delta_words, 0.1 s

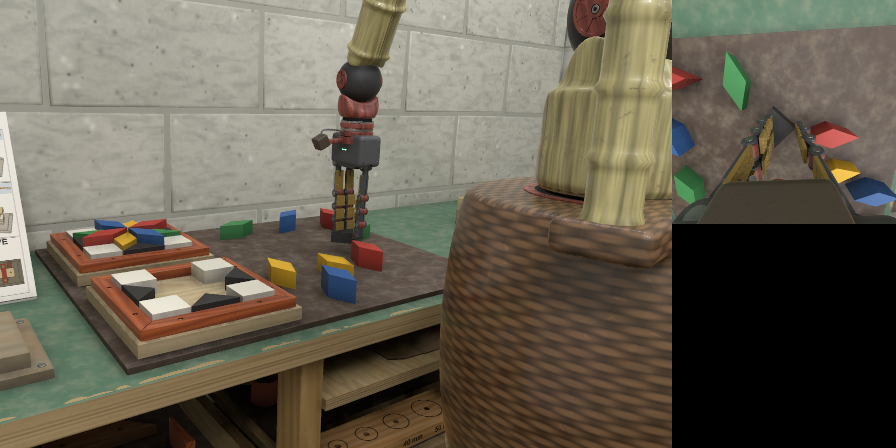R 42 262 1083, -1 100 0, 60 0 -80, 34. Base. Camera 1186, 1 23 97, 100 -5 0

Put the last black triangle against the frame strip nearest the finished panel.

R left 6 up 34 near 6 tipaway 0 close 9 B500500500
